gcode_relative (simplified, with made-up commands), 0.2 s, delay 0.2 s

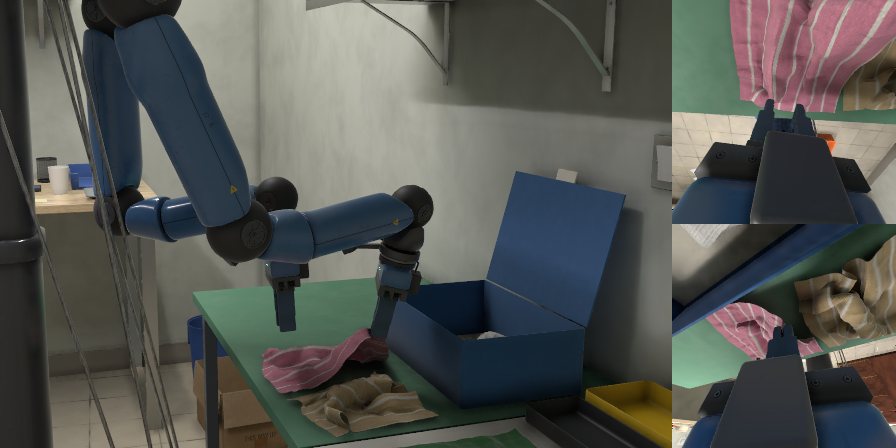R 483 -72 893, -19 13 -97, -32 -95 -7, 2. L 340 22 893, 7 -1 -100, -11 -99 0, 29. Base. Camera -41 -1387 1334, 31 93 -18, 95 -32 0

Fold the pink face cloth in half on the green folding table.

T1 G91 G1 X0.4 Y-0.2 Z0.2 A0.0 B0.0 C0.0 S0.0
T2 G91 G1 X-4.5 Y-22.4 Z-13.3 A0.1 B0.9 C6.0 S32.5
